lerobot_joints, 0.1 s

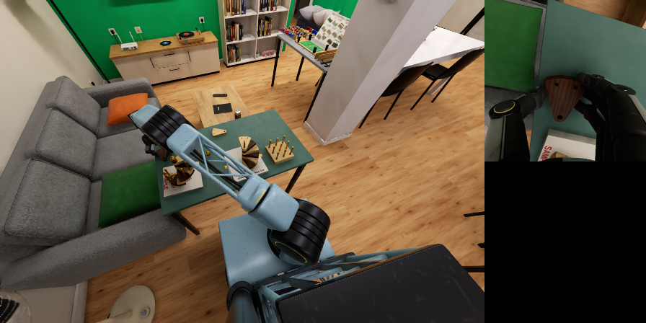R joints -42 70 -13 53 14 59 102, 781 534 788, 0 0 -100, 31 -95 0, 62, tips 0 -43 175, 30 28 177, 0 42 179, -30 29 177. Torso joints 499. Base. Camera 10 186 1638, 54 -14 -83, -25 -97 0
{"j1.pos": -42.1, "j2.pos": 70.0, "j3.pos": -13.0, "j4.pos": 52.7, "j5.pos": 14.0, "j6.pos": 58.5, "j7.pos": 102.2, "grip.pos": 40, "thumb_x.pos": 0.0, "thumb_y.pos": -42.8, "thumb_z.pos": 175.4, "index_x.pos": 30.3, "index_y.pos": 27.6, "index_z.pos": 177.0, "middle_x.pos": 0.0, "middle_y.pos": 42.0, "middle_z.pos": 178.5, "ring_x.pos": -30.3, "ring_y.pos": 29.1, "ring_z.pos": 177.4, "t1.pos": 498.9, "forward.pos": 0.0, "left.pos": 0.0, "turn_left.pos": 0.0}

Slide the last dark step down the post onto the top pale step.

{"j1.pos": -41.9, "j2.pos": 66.1, "j3.pos": -13.1, "j4.pos": 56.9, "j5.pos": 13.8, "j6.pos": 58.2, "j7.pos": 101.2, "grip.pos": 31, "thumb_x.pos": 0.0, "thumb_y.pos": -17.4, "thumb_z.pos": 168.9, "index_x.pos": 30.3, "index_y.pos": 18.6, "index_z.pos": 174.8, "middle_x.pos": 0.0, "middle_y.pos": 20.0, "middle_z.pos": 174.4, "ring_x.pos": -30.3, "ring_y.pos": 17.5, "ring_z.pos": 174.4, "t1.pos": 499.1, "forward.pos": -0.1, "left.pos": 0.0, "turn_left.pos": 0.0}
